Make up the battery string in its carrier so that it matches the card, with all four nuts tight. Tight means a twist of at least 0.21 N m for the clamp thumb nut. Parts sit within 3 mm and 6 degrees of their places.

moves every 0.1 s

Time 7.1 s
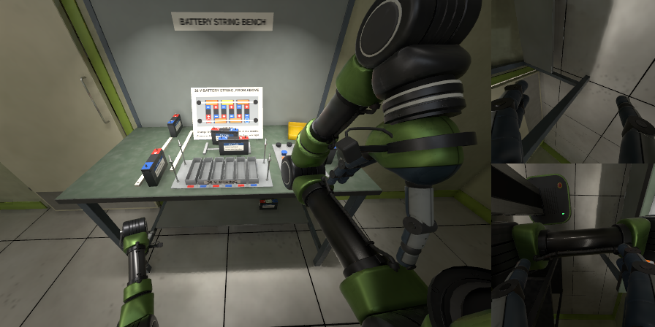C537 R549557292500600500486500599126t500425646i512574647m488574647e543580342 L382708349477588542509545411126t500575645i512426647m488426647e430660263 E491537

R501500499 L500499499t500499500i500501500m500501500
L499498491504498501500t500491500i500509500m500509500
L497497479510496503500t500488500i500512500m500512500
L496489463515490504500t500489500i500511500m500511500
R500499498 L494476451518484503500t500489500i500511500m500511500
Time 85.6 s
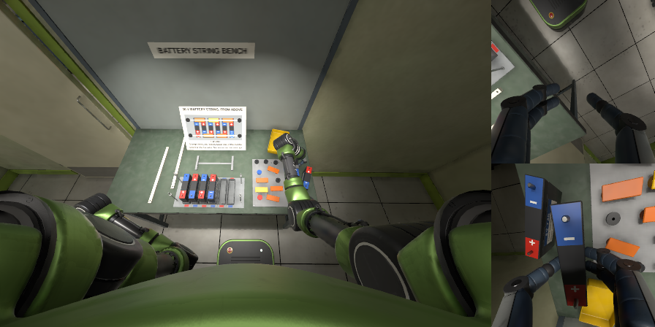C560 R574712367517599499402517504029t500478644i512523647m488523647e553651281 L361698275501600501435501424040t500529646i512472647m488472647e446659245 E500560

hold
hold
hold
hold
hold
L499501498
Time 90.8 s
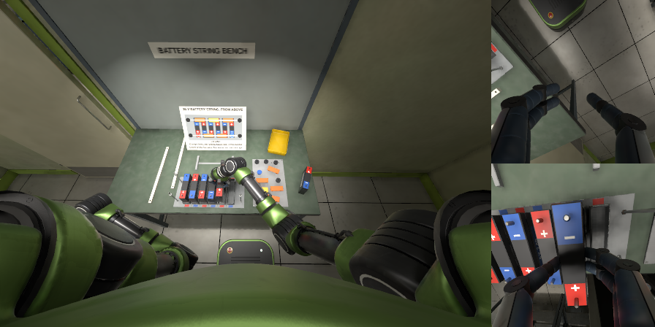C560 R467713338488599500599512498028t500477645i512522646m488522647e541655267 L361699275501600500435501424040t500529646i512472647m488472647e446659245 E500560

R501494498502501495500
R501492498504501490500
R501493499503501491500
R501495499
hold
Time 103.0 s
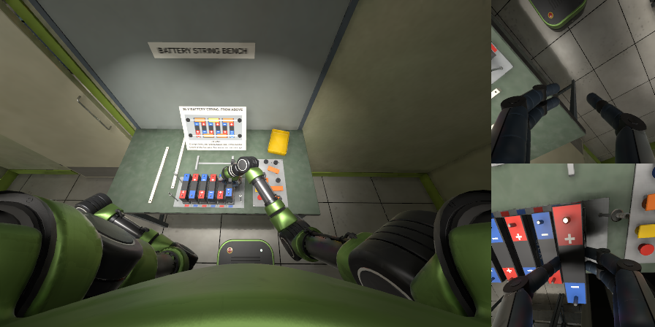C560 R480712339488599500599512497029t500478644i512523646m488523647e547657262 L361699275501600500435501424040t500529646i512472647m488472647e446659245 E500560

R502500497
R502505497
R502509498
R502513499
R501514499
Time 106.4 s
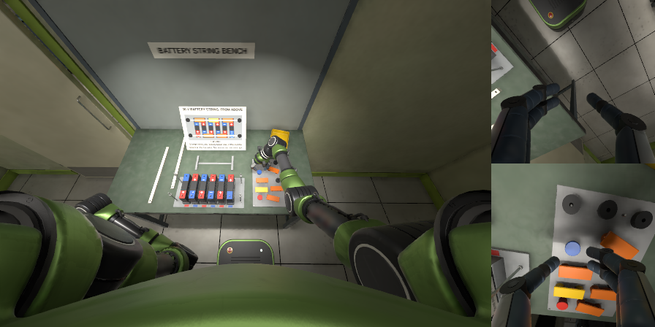C560 R525729371500600500597500523040t500471645i512528646m488528647e551646293 L361699275500600500435501424040t500529646i512472647m488472647e446659245 E500560

R501508498
hold
R500501499
hold
hold
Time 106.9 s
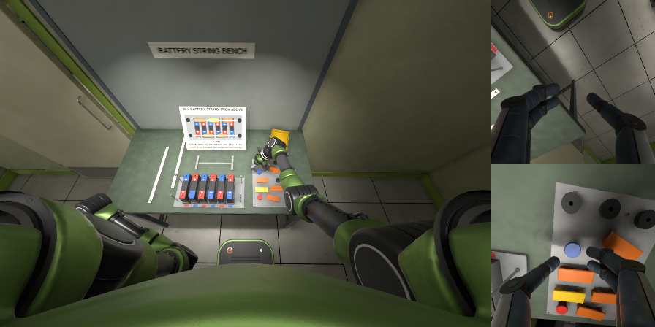C560 R525731371500600500597500523040t500471645i512528646m488528647e551645294 L361699275500600500435501424040t500529646i512472647m488472647e446659246 E500560

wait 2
R501499499
R501504499500499500500
R500513500
R500519500
R500522500
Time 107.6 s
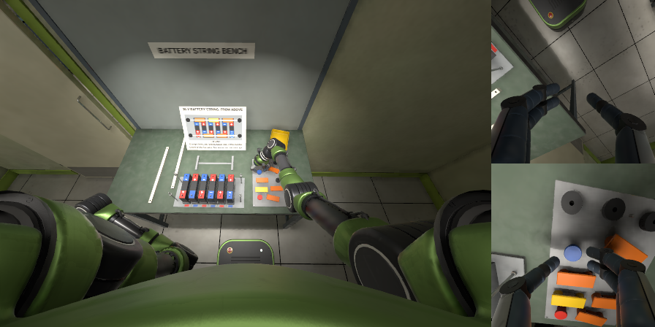C560 R524734371500600500597500524040t500471645i512528646m488528647e550643297 L361699275500600500435501424040t500529646i512472647m488472647e446659246 E500560

R500518499t500505500i500495500m500495500
hold
R500503499t500505500i500495500m500495500
R501500498t500505500i500495500m500495500
R501498498t500505500i500495500m500495500
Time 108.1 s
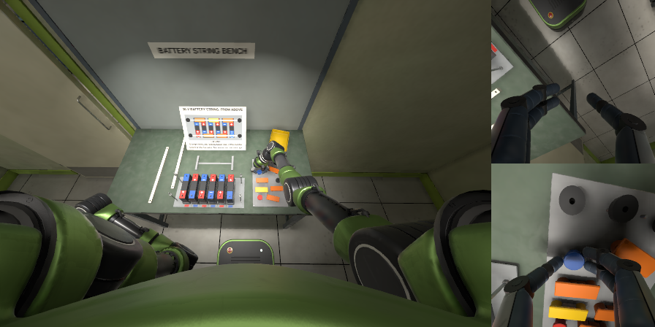C560 R524739371500600500597500524028t500477645i512522646m488523647e550641300 L361699275500600500435501424040t500529646i512472647m488472647e446659246 E500560

Rt500505500i500495500m500495500
R501495499t500501500i500499500m500499500
R501490499t500504498i500498499m500496498
R501482499t500508497i500495498m500494498
R501472499t500509497i500494498m500493498
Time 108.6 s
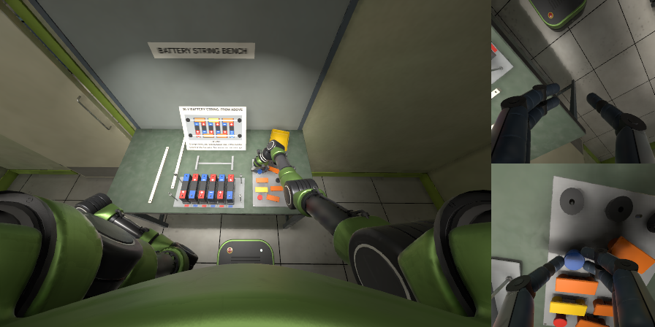C560 R524736371500600500597500524025t500479645i512520647m488521647e550643297 L361699275500600500435501424040t500529646i512472647m488472647e446659245 E500560

R501472498i500494498m500493498
R501481499m500492498
hold
Ri500494498
hold
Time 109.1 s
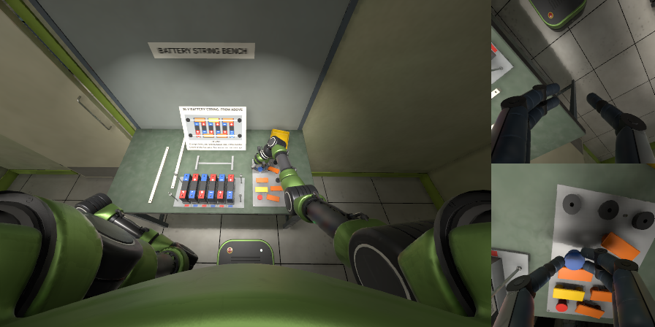C560 R524729371500600500597500524024t500479645i512520646m488521647e551645294 L361699275500600500435501424040t500529646i512472647m488472647e446659246 E500560

hold
hold
R500499498
hold
hold
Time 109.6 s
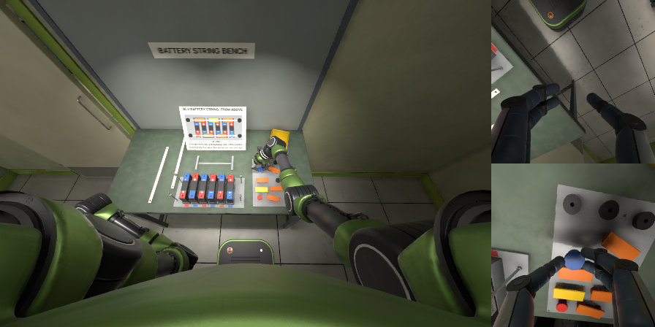C560 R524729371500600500597500524024t500479645i512520646m488521647e551645294 L361699275500600500435501424040t500529646i512472647m488472647e446659246 E500560

R500500499
hold
hold
hold
R496491495500499500500
R491481489500497500500
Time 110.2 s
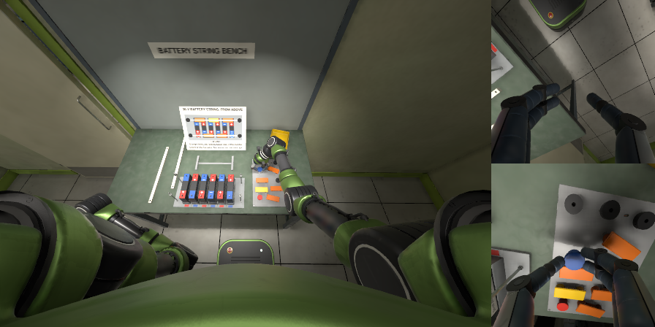C560 R524729370500600500597500524024t500479645i512520646m488521647e551645293 L361699275500600500435501424040t500529646i512472647m488472647e446659246 E500560

R481467479500495500500
R474457470500492500500
R467449463500490499500
R464447460500489499500
R460455456500488499500
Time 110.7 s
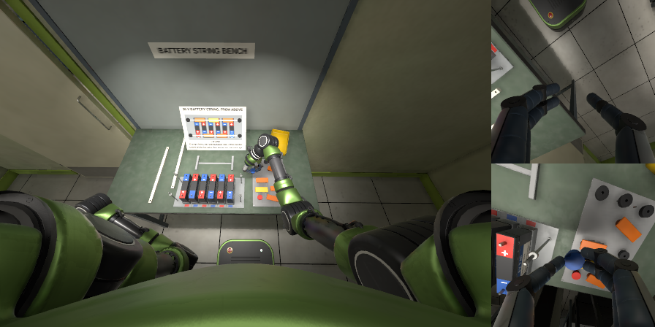C560 R512710358501600501593499536024t500479645i512520646m488521647e548652280 L361699275500600500435501424040t500529646i512472647m488472647e446659246 E500560

R457468452500486500500
R452483446500484499500
R449493443500482499500
R449499443500481499500
R453502446499482500500
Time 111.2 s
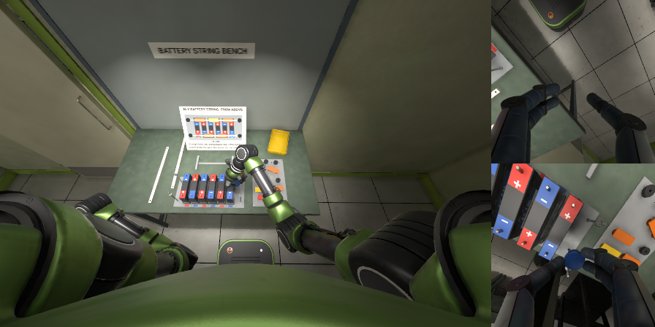C560 R488702333503600503580496560024t500479645i512520646m488521647e544655269 L361699275500600500435501424040t500529646i512472647m488472647e446659246 E500560

R464509457499485500500
R476516471500490500500
R488519485500495501500
R496518493500498501500
R500513498
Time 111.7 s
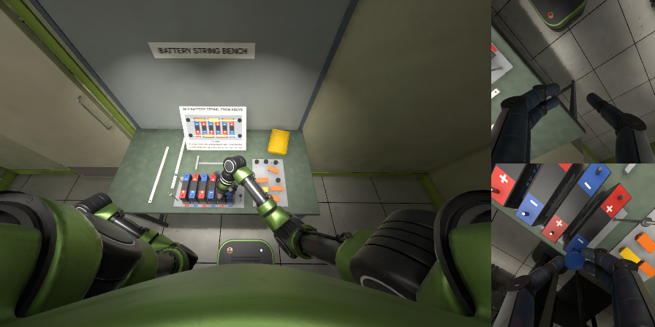C560 R479709323502600502572497569024t500479645i512520646m488521647e542656265 L361699276500600500435501424040t500529646i512472647m488472647e446659246 E500560

R501509499
hold
hold
hold
R501505499
R502511499
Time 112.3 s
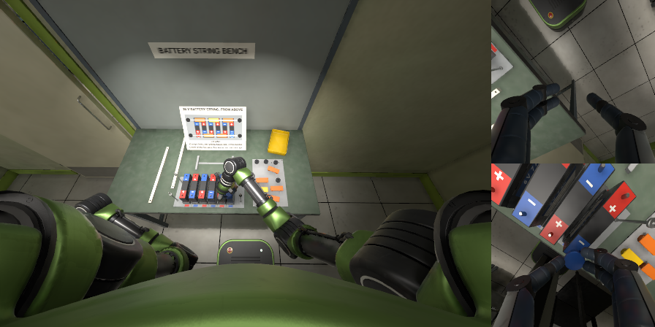C560 R479711323502600502572497569024t500479645i512520646m488521647e542656265 L361699275501600500435501424040t500529646i512472647m488472647e446659246 E500560

R502515499
R502514499
R501509499500501500500
hold
hold
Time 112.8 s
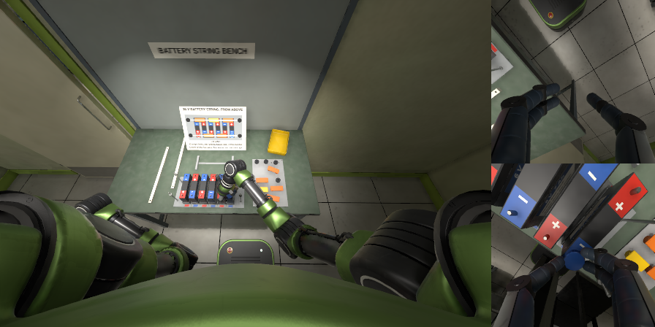C560 R479716323502600502572497569024t500479645i512520646m488521647e542656265 L361699275500600500435501424040t500529646i512472647m488472647e446659246 E500560

hold
R501501499t500504499i500497499m500496499
Rt500499500i500499500m500499500
Rt500498500i500501500m500502500
Rt500497500i500503500m500503500
Rt500497500i500504500m500504500
Rt500495500i500505500m500504500
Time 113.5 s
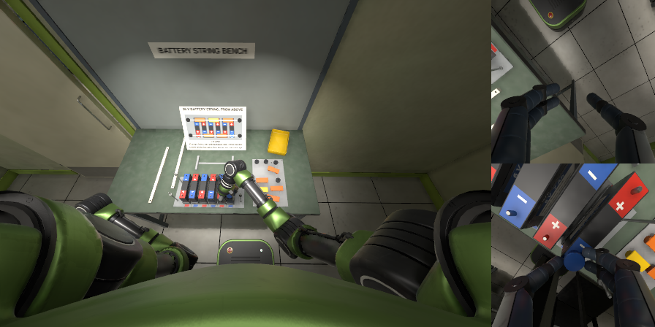C560 R479716323502600502573497569030t500476645i512522646m488524647e542656265 L361699275501600500435501424040t500529646i512472647m488472647e446659246 E500560

Ri500504500
hold
hold
Ri500501500
R501493499
R501483499
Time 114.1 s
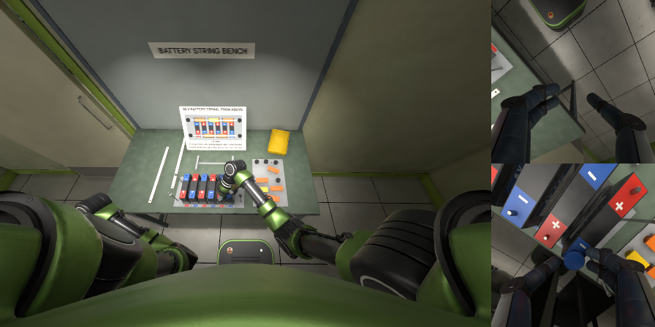C560 R479715323502600502573497569038t500472645i512527646m488527647e542656265 L361699275501600500435501424040t500529646i512472647m488472647e446659246 E500560

R504471496501495501500t500499500i500501500m500501500
R511463490502487503500
R523466482510477507500i500501500
R536477476520469512500
R545492473528461512500
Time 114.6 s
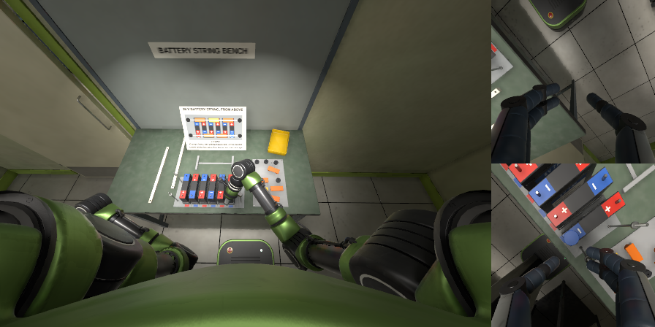C560 R488702317489598517550490586040t500471645i512528646m488528647e549658255 L361699275501600500435501424040t500529646i512472647m488472647e446659245 E500560

R547504476532456507500
R544511483531452499500
R538514490529451491500
R533513497525450484500
R530512500521449480500
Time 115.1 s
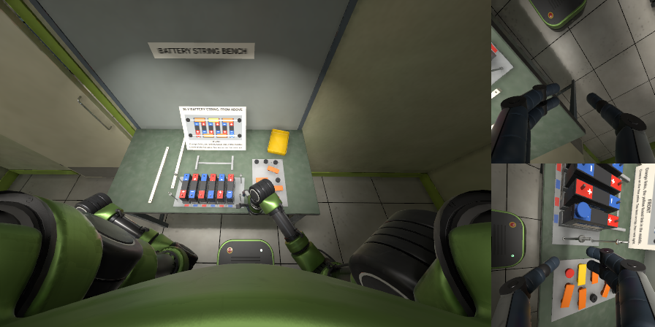C560 R505707313471586543478450584040t500471645i512528646m488528647e564658234 L361699276500600500435501424040t500529646i512472647m488472647e445659246 E500560

R528512504517448476500
R527511506513448474500
R526512509507449472500
R525512513501450470500
R523513518494451469500
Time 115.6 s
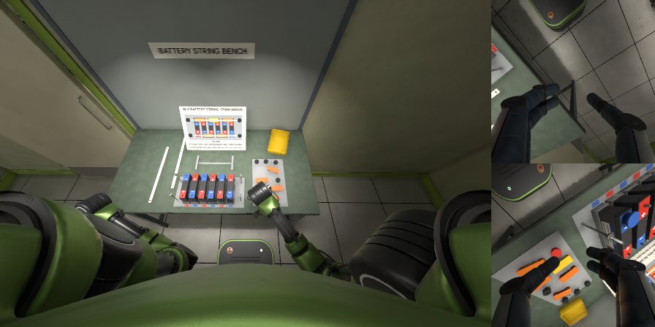C560 R516712317476592531411466530040t500471645i512528646m488528647e565658233 L361699276500600500435501424040t500529646i512472647m488472647e445659246 E500560

R521515523487453469500
R517517526483454472500
R512518528484455478500
R507521524489458486500
R503526517495466493500
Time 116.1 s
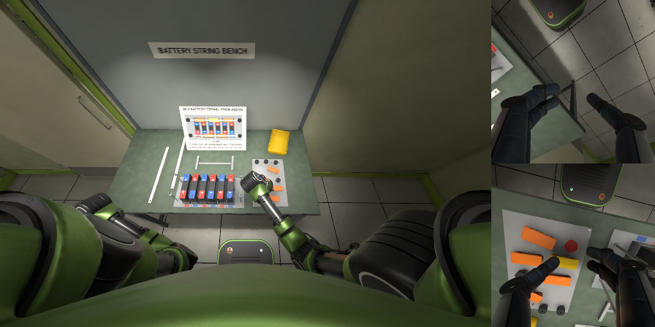C560 R523720326498600502404498472040t500471645i512528646m488528647e555659247 L361699275501600500435501424040t500529646i512472647m488472647e446659246 E500560

R501528509499477497500
R500525504501488499500
R500519501501495500500
R500512500
R500507500
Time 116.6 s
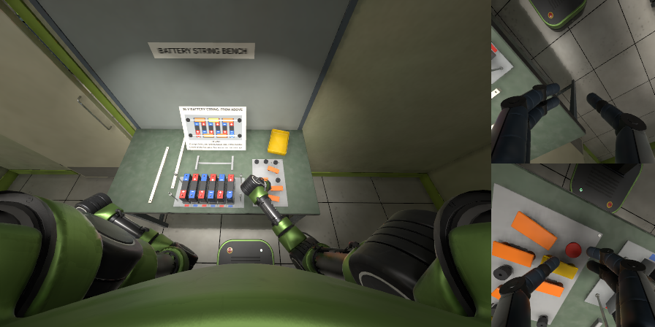C560 R523730329500600500412500452040t500471645i512528646m488528647e554659249 L361699276500600500435501424040t500529646i512472647m488472647e446659246 E500560

hold
hold
hold
R501508498
R501517499
R500522499
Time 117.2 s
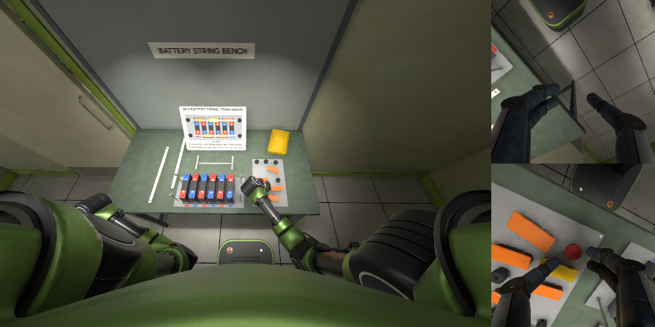C560 R523733328500600500412500452040t500471645i512528646m488528647e554659249 L361699276500600500435501424040t500529646i512472647m488472647e446659246 E500560

R500521500t500504500i500496500m500495500
R500514499t500505500m500494499
R501507499i500496500
Rt500505500i500496500m500495500
Rt500505500i500496500m500496500
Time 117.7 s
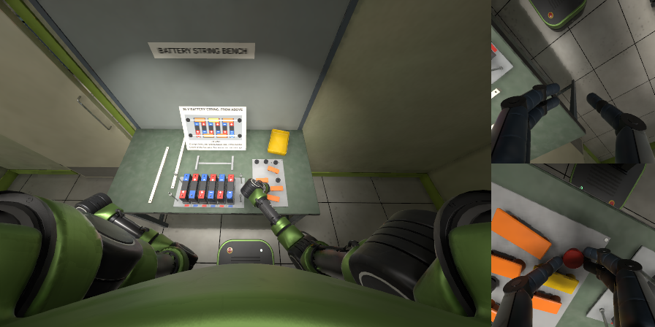C560 R523739329500600500412500452029t500476645i512523646m488522646e553659250 L361699275500600500435501424040t500529646i512472647m488472647e446659246 E500560

R501499499t500505500i500496500m500496500
R501497499t500501500i500499500m500499500
R501493499t500503499i500498499m500497499
R501487499t500507497i500495498m500495498
R501477499t500509497i500494498m500493498
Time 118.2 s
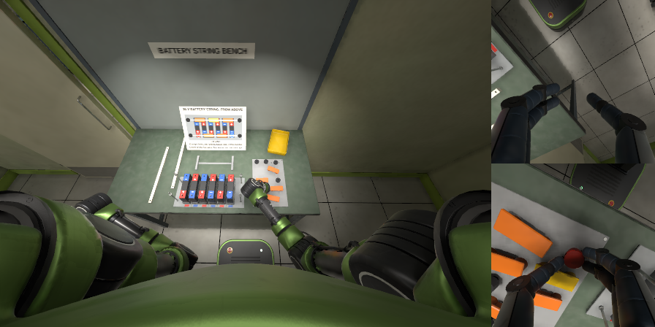C560 R523737329500600501412500452025t500479645i512522646m488520646e553659250 L361699276500600500435501424040t500529646i512472647m488472647e446659246 E500560

R501470499
R500476499i500493498
hold
hold
hold
hold
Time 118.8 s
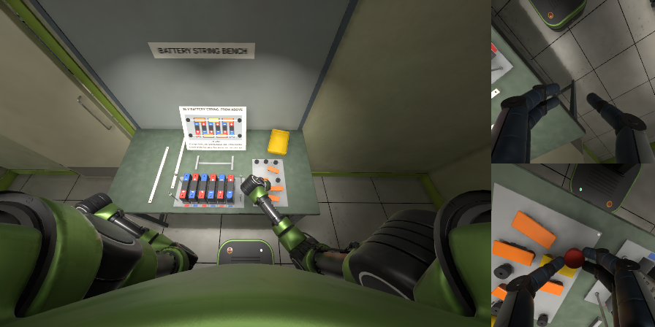C560 R523729329500600500412500452024t500479645i512522646m488520646e554659248 L361699276500600500435501424040t500529646i512472647m488472647e446659246 E500560

hold
R496490500500498500500
R490479501500494500500
R478462503500488501500
R468450504500483501500
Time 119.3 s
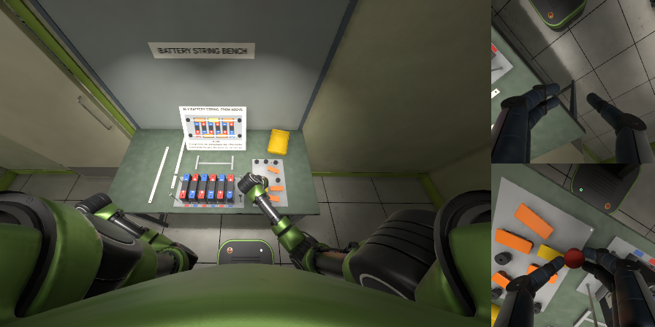C560 R518720329500600500417500444024t500479645i512522646m488520646e554659249 L361699276500600500435501424040t500529646i512472647m488472647e446659246 E500560

R458443505500480500500
R451444504500477500500
R442457504499473500500
R433472504499469501500
R425486502499467501500
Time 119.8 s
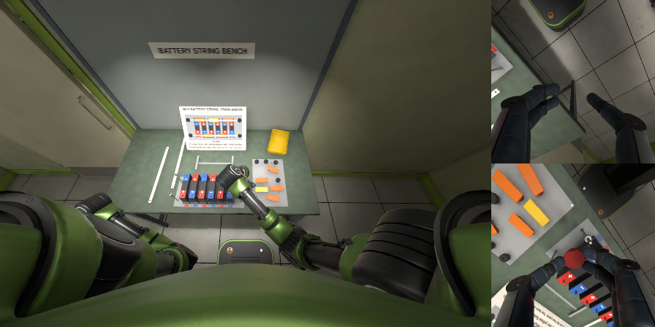C560 R493701332500600500446499416024t500479645i512522646m488520646e546658256 L361699276500600500435500424040t500529646i512472647m488472647e446659246 E500560

R421494500500466501500
R420499497500467501500
R420501496500467501500
R420500494499468501500
R420500492499468501500
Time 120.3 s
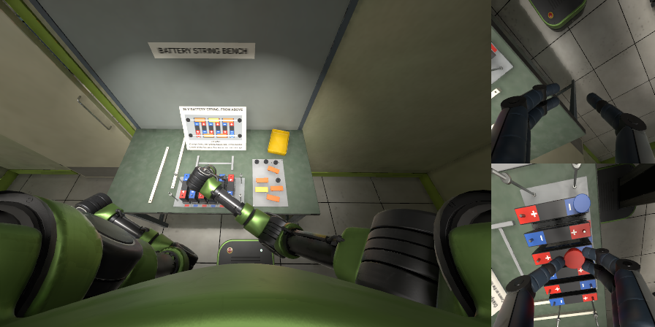C560 R456701331501600498495498400024t500479645i512522646m488520646e528652265 L361699275500600500435501424040t500529646i512472647m488472647e446659246 E500560

R420500490499469501500
R420500489500470501500
R423500487500471502500
R428502486500473502500
R445509488500479502500
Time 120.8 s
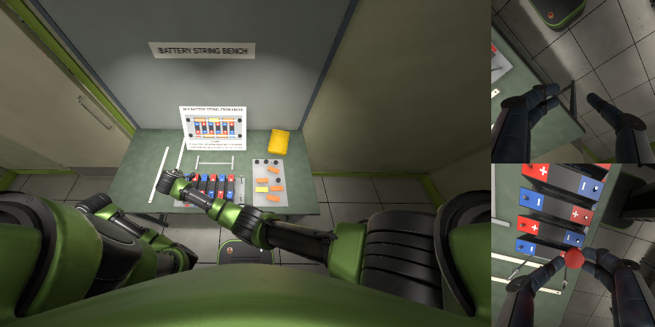C560 R422701327502600498539498408024t500479645i512522646m488520646e507640271 L361699275500600500435501424040t500529646i512472647m488472647e446659246 E500560

R462516492500486501500
R482520495500493501500
R493519498500497501500
R500514499
R502509499
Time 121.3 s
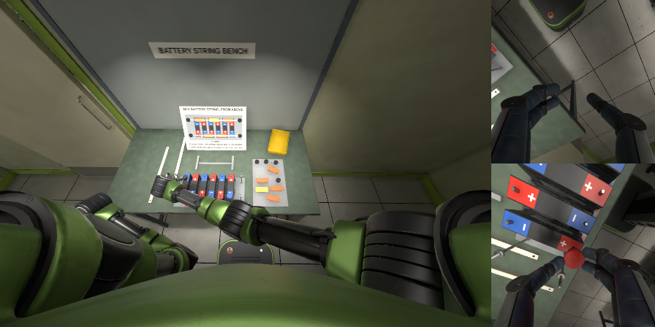C560 R414709325502600498548498412024t500479645i512522646m488520646e498632274 L362699275500600500435501424040t500529646i512472647m488472647e447659246 E500560

hold
R501501499500500501500
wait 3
R502499499
hold
R502500499
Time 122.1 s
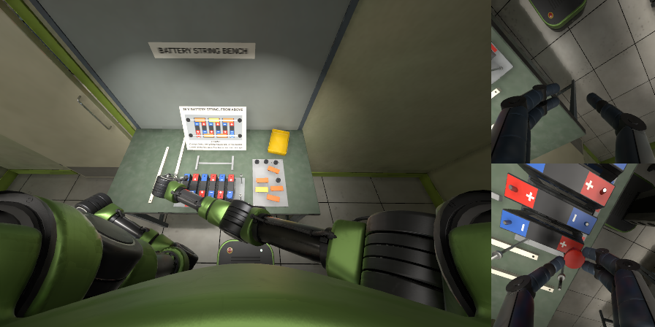C560 R414710325501600498548498412024t500479645i512522646m488520646e498632274 L362699275500600500435501424040t500529646i512472647m488472647e446659246 E500560

R503502499
R503505500500500499500
R503509499
R501511499
R501512499
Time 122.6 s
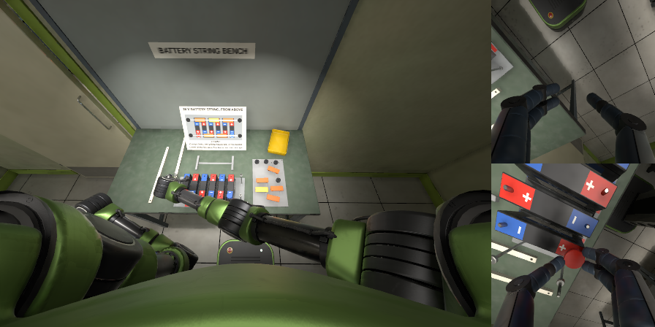C560 R415713325502600498548497412024t500479645i512522646m488520646e497631275 L361699275500600500435501424040t500529646i512472647m488472647e446659246 E500560

R501510499
hold
hold
hold
hold
hold
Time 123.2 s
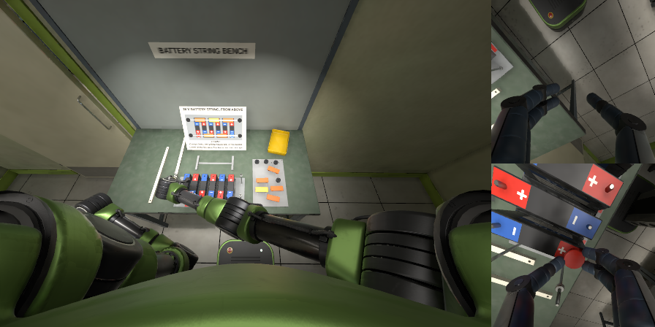C560 R415716326502600498548497412024t500479645i512522646m488520646e495629275 L362699275501600500435501424040t500529646i512472647m488472647e446659246 E500560

R502499499
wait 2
Rt500505499i500495499m500495499
Rt500502500i500498500m500498500
Rt500499500i500501500m500501500
Rt500498500i500502500m500502500
Rt500497500i500503500m500503500
Rt500496500i500504500m500504500
Ri500502500m500504500
Rt500497500i500502500m500504500
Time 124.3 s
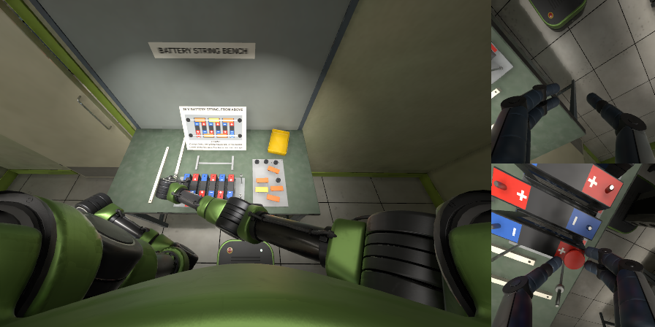C560 R415716326502600498548497412034t500474645i512526647m488524647e496630275 L362699275501600500435501424040t500529646i512472647m488472647e446659246 E500560

Rt500498500
hold
R502497499t500499500
R502488499
R504478499t500498500i500501500m500501500
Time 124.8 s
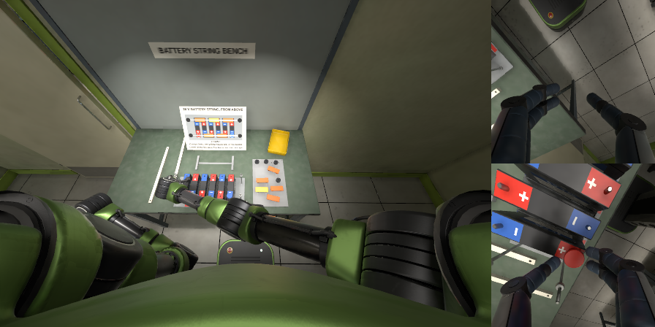C560 R415714326502600498548498412038t500472645i512527647m488527647e496630275 L362699275501600500435501424040t500529646i512472647m488472647e447659246 E500560

R514472500
R529475502500501500500t500499500i500501500
R550482506500503500500
R568489509500504500500
R581495510500505500500
